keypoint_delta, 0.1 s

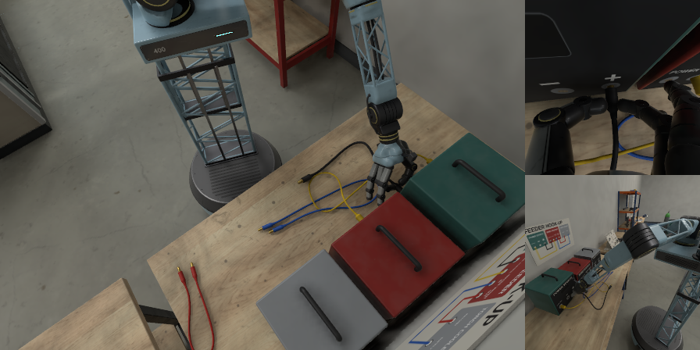R 362 1014 463, 23 77 -60, -90 -6 -43, 14, tips 0 -20 157, 30 94 176, 0 18 160, -30 95 176. Base. Camera 1952, -10 88 47, 99 11 0

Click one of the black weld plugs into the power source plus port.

R500501496488498494513499506t500513493i500500500m500477486r500500500 B500500500
